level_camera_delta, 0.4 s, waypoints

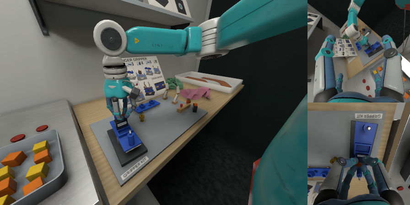R -102 197 283, -1 100 1, -100 -1 5, 9, tips 0 -11 122, 11 0 123, 0 12 123, -12 0 122. L -298 -84 101, 66 46 60, 67 0 -74, 126, tips 0 73 123, 73 0 123, 0 -73 123, -73 0 123. Base. Head -42 28. Camera 1181, 0 47 88, 100 0 0

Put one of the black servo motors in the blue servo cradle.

R496502502500500500491t500513492i477504485m501476485r521504487 L500500500500500500500 B500500500
